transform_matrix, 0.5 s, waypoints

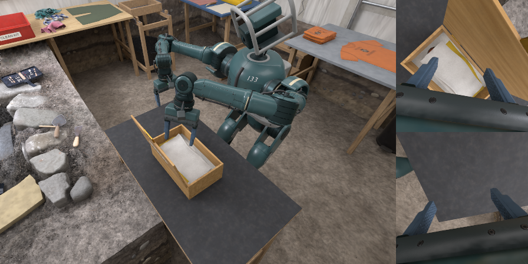R 388 -226 151, 0 1 -100, 100 -1 0, 100. L 541 109 246, 28 12 -95, 59 -81 7, 84. Base. Camera 824 592 837, -43 -56 -71, -79 61 0
right matrix: 0.008 1.000 0.002 0.388 1.000 -0.008 0.007 -0.226 0.007 0.002 -1.000 0.151; gripper: 0.100
left matrix: 0.758 0.587 0.285 0.541 0.578 -0.807 0.122 0.109 0.301 0.072 -0.951 0.246; gripper: 0.084
base: 0.000 0.000 0.000

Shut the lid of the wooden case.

right matrix: 0.009 1.000 0.003 0.388 1.000 -0.009 0.006 -0.226 0.006 0.003 -1.000 0.151
left matrix: 0.869 0.068 0.490 0.601 0.067 -0.998 0.019 0.073 0.490 0.016 -0.871 0.324
